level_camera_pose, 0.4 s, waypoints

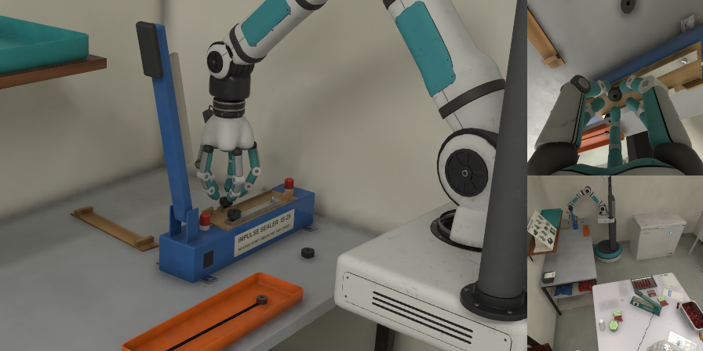R -44 584 1569, 0 100 0, 87 0 -49, 35, tips 0 -26 147, 24 -8 146, 15 21 146, -15 21 146, -25 -7 146. Base. Camera 1498, 2 33 94, 100 -5 0
R489646642500600500587500451035t500500500i500500500m500500500r500500500l500500500 B500500500

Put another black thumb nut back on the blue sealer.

R486643653500600500598500518036i500499500
